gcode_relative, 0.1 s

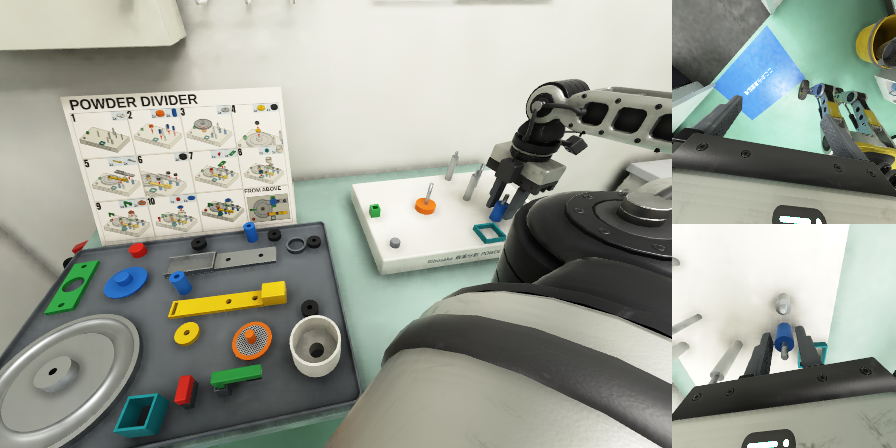R 138 -612 79, 0 0 -100, -90 43 0, 33. L 215 440 197, 0 0 -100, 0 -100 0, 110. Base. Head -47 42. Camera 97 -61 422, 51 -55 -67, -73 -68 0

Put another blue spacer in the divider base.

T1 G91 G1 X0.1 Y0.0 Z2.4
